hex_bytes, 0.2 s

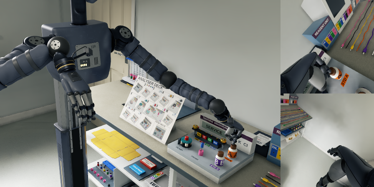R -180 435 875, 0 100 0, 66 0 -75, 96, tips 15 -12 123, 21 106 124, 4 106 125, -13 107 122, -28 104 102. L 483 765 1235, 1 100 -1, -98 1 -20, 0, tips 21 -44 80, 18 -45 124, 6 -43 75, -10 -40 66, -22 -39 60. Base. Camera 894, 1 39 92, 100 -3 0

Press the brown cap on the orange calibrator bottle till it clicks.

8008008008008008000008008008008008008008008008008008008008008008008017FF746800800800FFF8008008008007EF801800800800800800800800800800800800800
